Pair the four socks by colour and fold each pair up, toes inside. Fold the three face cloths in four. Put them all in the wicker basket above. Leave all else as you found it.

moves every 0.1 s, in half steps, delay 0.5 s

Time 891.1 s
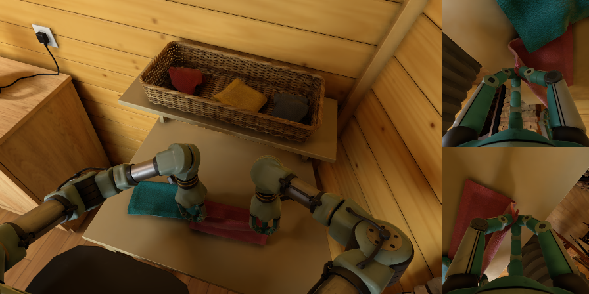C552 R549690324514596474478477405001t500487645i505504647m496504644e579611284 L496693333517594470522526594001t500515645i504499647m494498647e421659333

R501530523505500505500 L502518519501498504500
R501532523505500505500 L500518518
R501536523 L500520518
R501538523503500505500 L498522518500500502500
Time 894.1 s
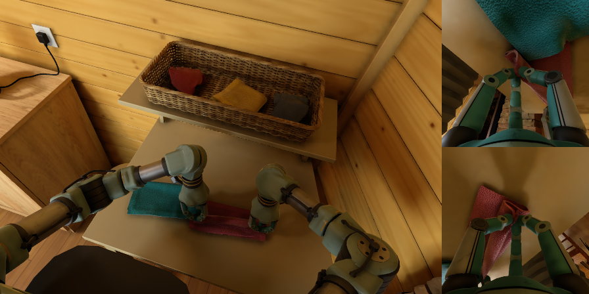C552 R550703330505598482481483403001t500487645i505504647m496504644e579623282 L496700336510594469520529594001t500515645i504499647m494498647e425659332

R499514504492500498500 L499510504
R498508502
hold
hold
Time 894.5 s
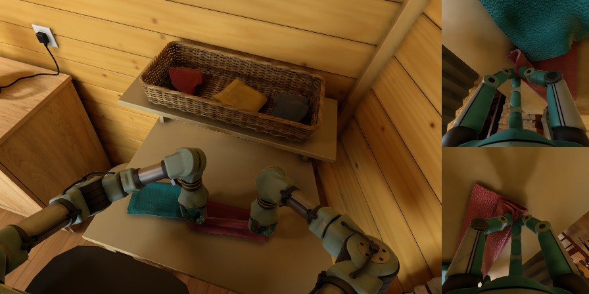C552 R549705329505598480481481404001t500487645i505504647m496504644e579624282 L496702335510594469520529594001t500515645i504499647m494498647e425660331

hold
R499486496500500498500 L497492497
R498472491 L497482495502498498500
R497450487499500496500 L496468491503498497500
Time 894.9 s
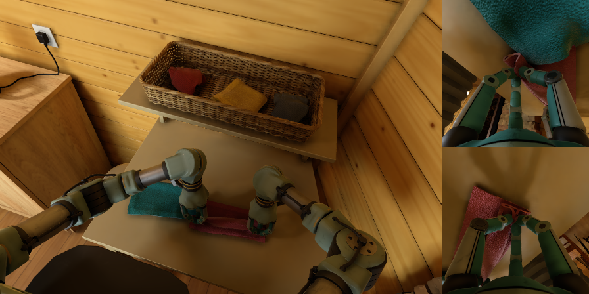C552 R549708329506597475480477405001t500487645i505504647m496504644e576625285 L496704336510594469520529594001t500515645i504499647m494498647e425661330

R494434480497500495500 L495458487
R493422476495500493500 L493450484501500494500
R492420472495498493500 L494450482501500494500e489486514
R490430469495498493500 L492456480501500494500e490492510
R490446469495500493500 L492466478501498494500
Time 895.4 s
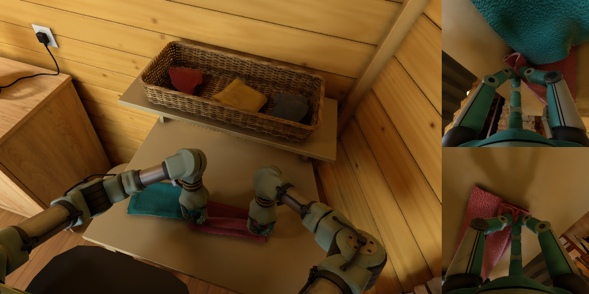C552 R549707329506597475480477405001t500487645i505504647m496504644e576625285 L496704336511594469520529594001t500515645i504499647m494498647e425661330

R491468467495500493500 L493480474501500494500
R491488465495500493500 L492492472
R488502461495500493500 L491504465501502496500
R487508458496502491500 L490508463
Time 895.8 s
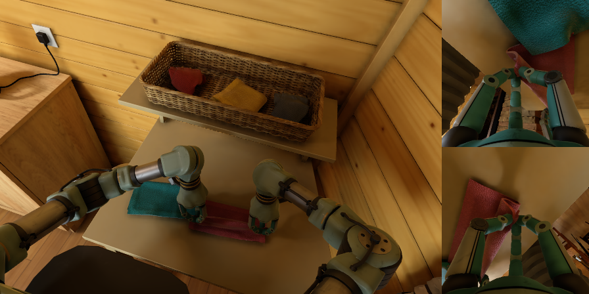C552 R549695326509596474480476405001t500487645i505504647m496504644e578617284 L496697334513595470520527594001t500515645i504499647m494498647e422659333

R487512458496502491500 L488512461499500496500
R488512461496502491500 L488512463499500496500
R489512467495500493500 L491512467
R491510476 L493510476
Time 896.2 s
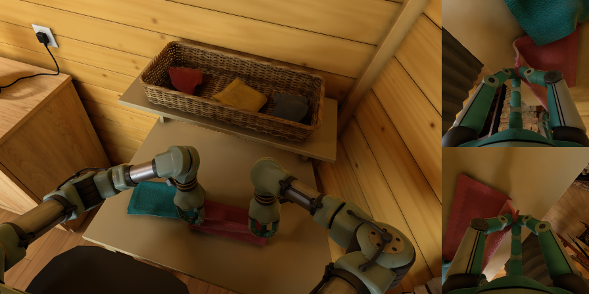C552 R548689321513595472479475405001t500487645i505504647m496504644e580611283 L495693330516594471521525594001t500515645i504499647m494498647e420659333

R495508493 L497508493
R500506508 L498506508
R503504523 L501504523
R505504532 L504504529e511502494
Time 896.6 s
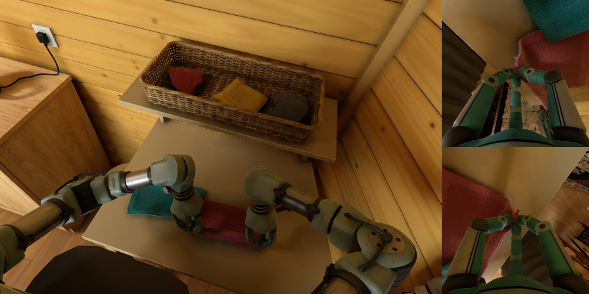C552 R546691314518594470477474406001t500487645i505504647m497504644e580612283 L494695324518594471522525594001t500515645i504499647m494498647e417663331

R507506534 L503504531
R507508534502500502500 L504506528502500502500
R507512532505500507500 L505506526501500504500
R505516532506500511500 L505506526500500508500
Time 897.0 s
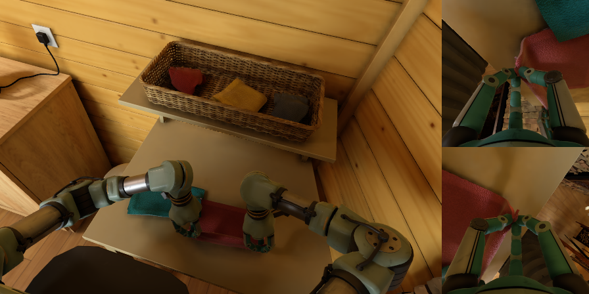C552 R545693312519593468477473407001t500487645i505504647m497504644e579613283 L493697322519594471522525594001t500515645i504499647m494498647e417664330

R508518530506500511500 L503508523498498508500
R506522528506498511500 L504510521498498508500
R507526526506498510500 L504512519499500506500
R505532526506500510500 L502514519499500506500
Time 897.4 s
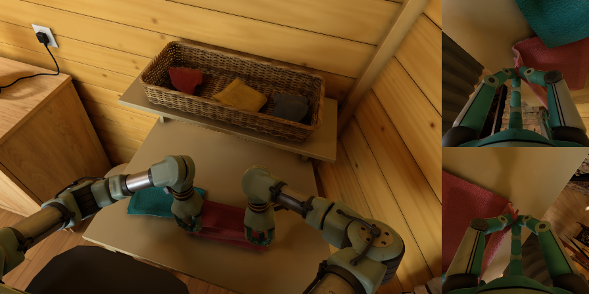C552 R547694317519593468477473407001t500487645i505504647m497504644e578614286 L494698327518594471522525594001t500515645i504499647m494498647e418664329

R505536526507500508500 L502516519
R503540523507500508500 L501516516499500504500
R504534519505500505500 L501514513
R501526515 L500510508
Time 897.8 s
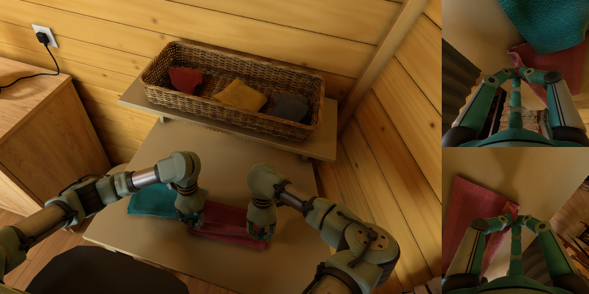C552 R548698323513595471479474406001t500487645i505504647m496504644e577618285 L495700331514594470521527594001t500515645i504499647m494498647e421662330

R500514508502500502500 L499506504
hold
R498500500502500500500 L498498500
hold
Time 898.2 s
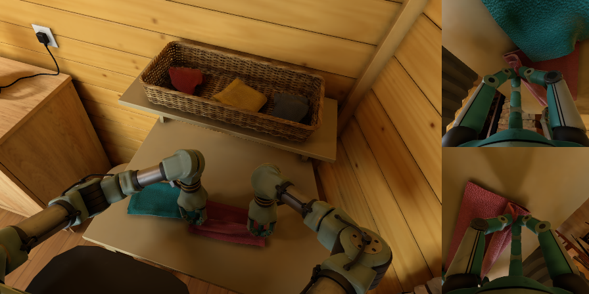C552 R549704327508596474480476405001t500487645i505504647m496504644e577623285 L496703335511595469520528594001t500515645i504499647m494498647e424662330

hold
hold
Ri490493490m503496495
Ri510504500m489504500
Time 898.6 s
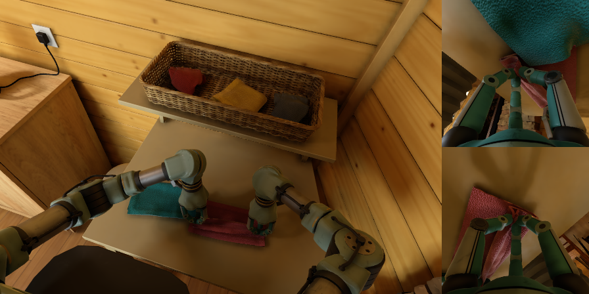C552 R549708329506597475481476405001t500487645i505504647m496504644e576626285 L496705336511595469520528594001t500515645i504499647m494498647e425662329

Ri510504500m488504501
Ri512501499m483502503
Ri513501499m480500503
Ri513505500m483505502
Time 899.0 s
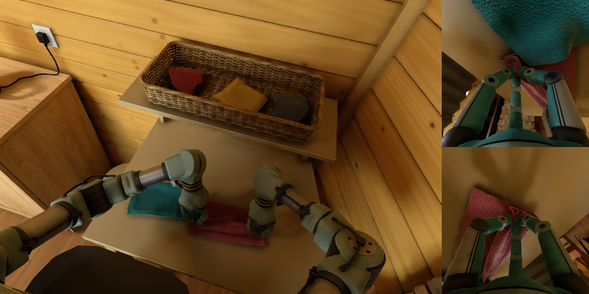C552 R549708329506597475480477405001t500487645i505504647m496504644e576626285 L496704336511595469520528594001t500515645i504499647m494498647e425662329

Ri514508501m484508501
Ri513507501
Ri509505500
hold
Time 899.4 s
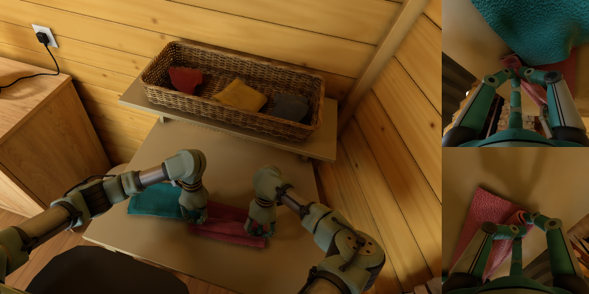C552 R549708329506597475481477405022t500516626i517511646m483512645e576626285 L496704336511595469520528594001t500515645i504499647m494498647e425662329

hold
hold
hold
hold
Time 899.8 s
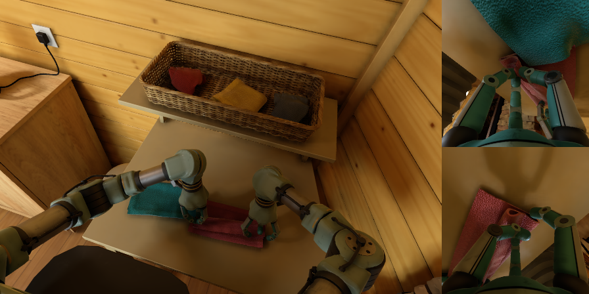C552 R549708329506597475481477405048t500519622i533519647m466520646e576626285 L496704336511595469520528594001t500515645i504499647m494498647e425662329

hold
R496496499
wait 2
Li487507488m513506488
R498496500 Li509494500m491494500
Li509495500m491495500
Li512499499m489498499
Li514502499m488499498
Li512500498m488498499
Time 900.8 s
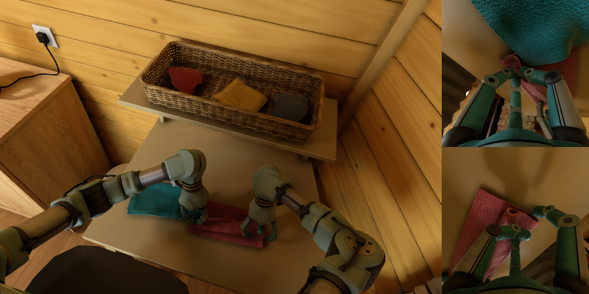C552 R549708329506597475481477405052t500519622i536521647m465520646e576626285 L496704336511595469520528594001t500515645i504498647m494498647e425662329

Li513494500m486493500
Li511494500m486492500
Lm490494500
Li504498500m494497500
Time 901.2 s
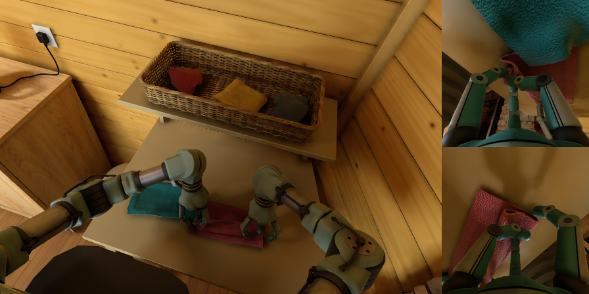C552 R549708330506597475481477405051t500519622i536521647m464521646e576626285 L496704336511595469520528594019t500488628i515488647m483488647e425662329

hold
hold
hold
Lt500494491i491505500m513508500
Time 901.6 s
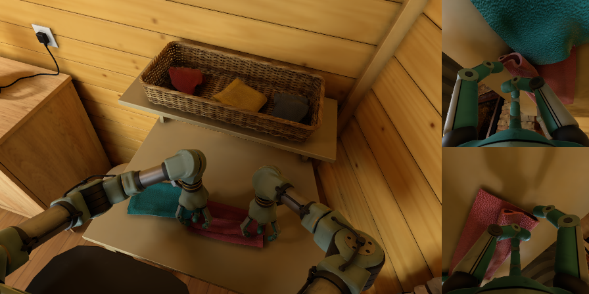C552 R549708330506597475481477405052t500519622i536521647m464521646e576626285 L496704336511595469520528594042t500483623i528483646m468481646e425662329

hold
Lt500496492m512507500
hold
hold
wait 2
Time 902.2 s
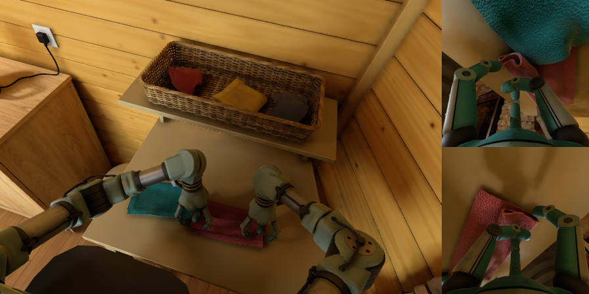C552 R549708330506597475481477405052t500519622i536521647m464521646e576626285 L496704336511595469520528594045t500481621i529483646m467481647e425662329

Lt500500501
Lt500500502
hold
Lt500500502
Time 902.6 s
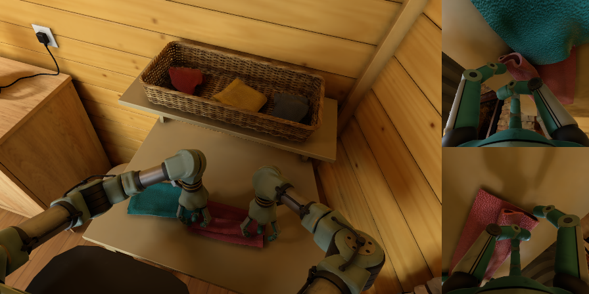C552 R549708330506597475481477405052t500519622i536521647m464521646e576626285 L496704336511595469520528594033t500477613i522487646m478488647e425662329

hold
hold
Rt500504492i486492500m513492500
hold
Rt500503493i488493500m512493500
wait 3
Rt500500501
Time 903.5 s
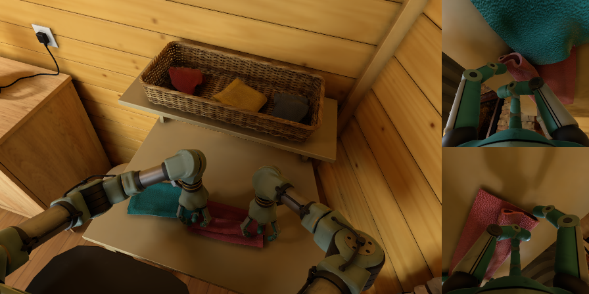C552 R549708330506597475481477405049t500520620i533519647m467519647e576626285 L496704336511595469520528594033t500477616i522487646m479488647e425662329

hold
Rt500500502
Rt500500502
hold
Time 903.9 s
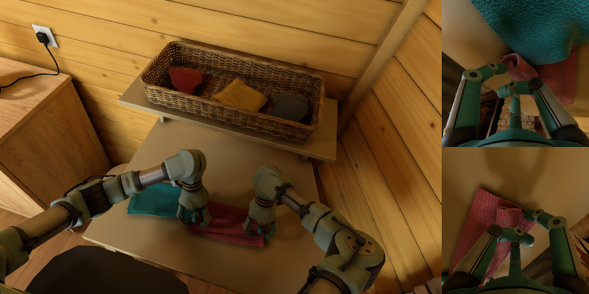C552 R549708330506597475481477405033t500523613i522513647m478512647e576626285 L496704336511595469520528594033t500477616i522487646m479488647e425662329

hold
R494494499504500501500 L505498497505500503500
R490494498510498502500 L513498497511500504500
R486492499517496506500 L526496493521500507500
R482490500523494507500 L535496491531498509500
R477490501529492508500 L543496489536498512500e555494483
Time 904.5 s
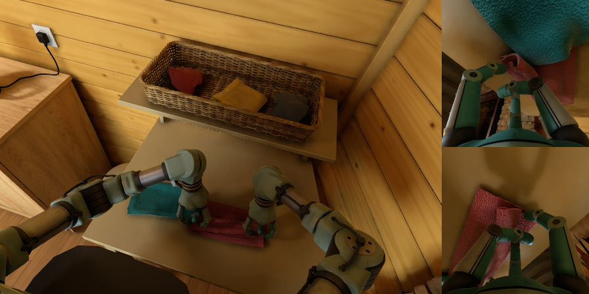C552 R549708330506597475481477405033t500523616i522513647m478512647e576626285 L496704336511595469520528594032t500477616i522487646m479488647e425662329

R475488501529492508500 L545498489536498512500
R477490501525492505500 L541498490530498511500
R481492502520494504500 L534500493525498507500
R485498501 L523504497
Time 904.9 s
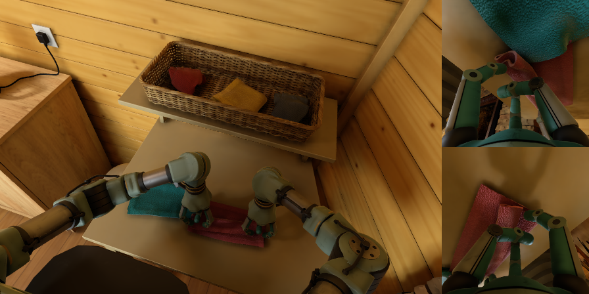C552 R548707330505598481482482403032t500523616i522513647m479512647e577626283 L499705336508597476519522596033t500477616i522487646m479488647e427661329

R489504502 L515508499
R493508503502500500500 L508514500
R495510503 L504516499
R496510501 L502516498
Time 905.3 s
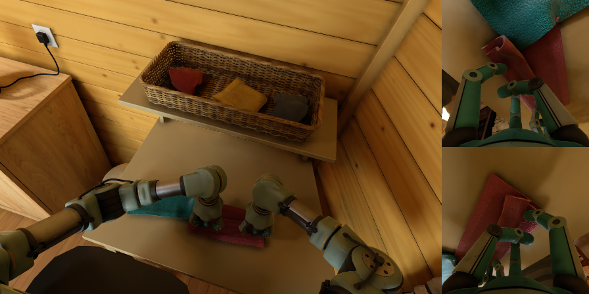C552 R544706331501600497487497401032t500523616i522513647m478512647e581627277 L506705335502600495517505598033t500477616i522487646m479488647e436660327

R496508501 L502510498
L500506498
R498502500
hold
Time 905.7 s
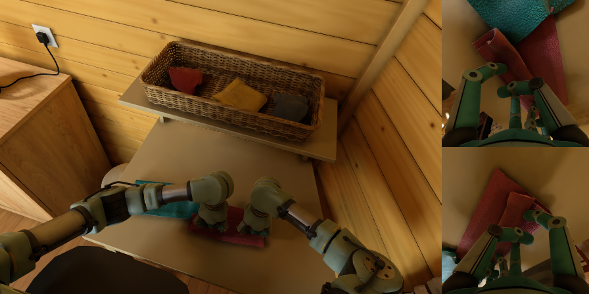C552 R543707331500600500488500401032t500523616i522513647m479512647e582628276 L509707335500600500517500599032t500477616i522487646m479488647e440660325

hold
hold
L498500500
R500498502 L498500502
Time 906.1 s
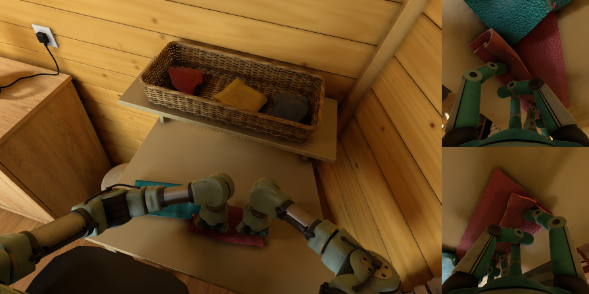C552 R543709332500600500488500401032t500523616i522513647m479512646e581630276 L510709335500600500517500599032t500477616i522487646m479488646e441661323

R499498504 L499498506
R500498508 L500498510
R501498513e494496511 L501498515
R501498515 L501500516
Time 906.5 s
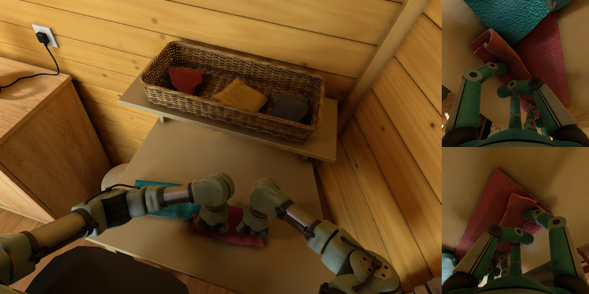C552 R543709332500600500488500401032t500523616i522513647m479513646e581630276 L510709335500600500517500599032t500477616i522487646m480488646e441661323

R501498515 L500498518
R501500515 L500498520
R501500516 L501498523
R502498517 L501498523
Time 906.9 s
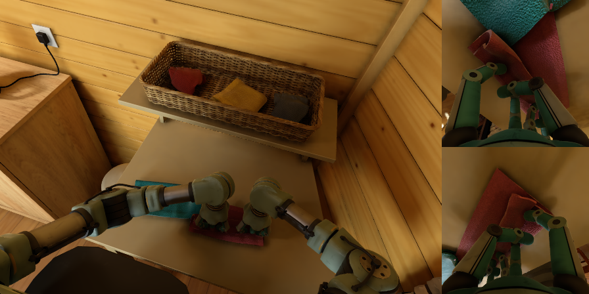C552 R543709333500600500488500401032t500523616i521513647m479513646e581630277 L510709336500600500517500599032t500477616i522487646m480488646e441661323

R502498517 L501498523
R503498515 L500498520
R501498513 L500500518
R499498512 L501498515
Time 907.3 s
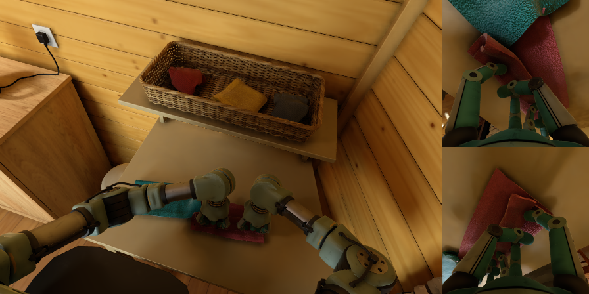C552 R543709335500600500488500401032t500523616i521513647m479513646e580629278 L511709339500600499517501599032t500477616i521486646m479488646e442659324

L499498512
R499498506 L498498508
hold
R500498502
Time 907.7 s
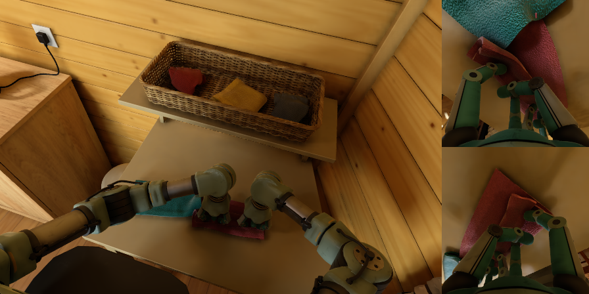C552 R544709338500600500488500401032t500523616i521513647m479513646e579629280 L511709343500600499517500599032t500477616i521486646m479488646e443658324

hold
hold
hold
R498494498 L496494499
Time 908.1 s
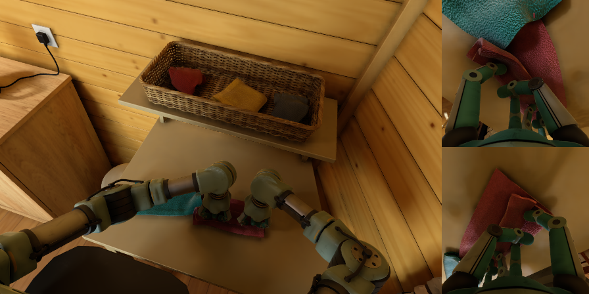C552 R544709339500600500488500401032t500523616i521513647m479513646e578629281 L512709344500600499517500599032t500477616i521486646m480487646e444657324

R498488498 L496488499
R499482496 L496482499
R497480495 L497480495502500500500
R496482489502500500500 L496480489
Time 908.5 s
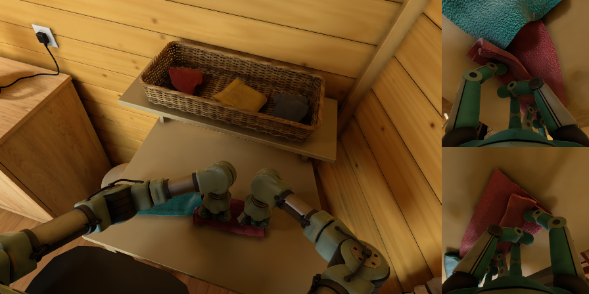C552 R544709340500600500488500401032t500523616i521513647m479513646e578629281 L512709345501600500517500599032t500477616i521486646m480487646e444657324

R492484482506500499500 L494484482504502499500
R491488476508500500500 L491488476509502498500
R490492471511500498500 L492492472511502498500
R490494471511500498500 L491494474511502498500
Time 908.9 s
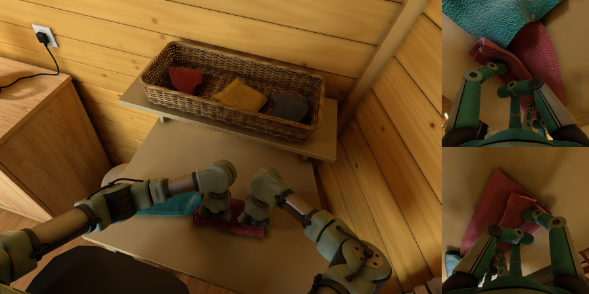C552 R544707339500600500488500401032t500523616i521513647m479512646e578629281 L511708345500600500517500599032t500477616i521487646m479488646e444656325

R491496477 L492494478509502498500
R493496486506500499500
R495496493 L496496491
hold
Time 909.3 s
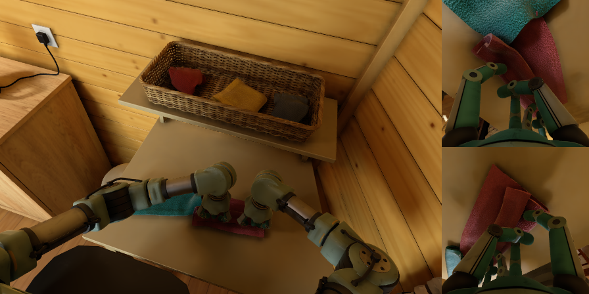C552 R543705337500600503488503401032t500523616i521513647m479512646e580627279 L511706342501600503517497598032t500477616i522487646m479488647e443657325

hold
hold
hold
Lt500511515
